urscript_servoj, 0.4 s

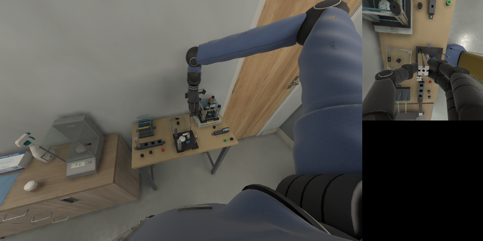R joints 108 41 -120 110 -71 11 -24, 705 -249 266, -8 1 -100, -100 0 8, 18, tips 0 -20 176, 15 21 178, -15 20 178. Torso joints 894. Base. Head -14 48. Camera 134 -27 858, 64 -16 -75, -25 -97 0
servoj([1.8932, 0.7168, -2.0899, 1.9140, -1.2340, 0.1940, -0.4216])
rq_move(224)
set_thumb([0.000, -0.020, 0.176])
set_index([0.015, 0.021, 0.178])
set_middle([-0.015, 0.020, 0.178])
set_torso([0.894])
set_base([0.000, 0.000, 0.0000])
set_head([-0.2502, 0.8378])

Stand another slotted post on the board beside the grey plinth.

servoj([1.8833, 0.7171, -2.0906, 1.9118, -1.2278, 0.1871, -0.4244])
rq_move(249)
set_thumb([0.000, -0.009, 0.172])
set_index([0.015, 0.013, 0.176])
set_middle([-0.015, 0.010, 0.175])
set_base([0.000, 0.000, -0.0003])
set_head([-0.2492, 0.8377])
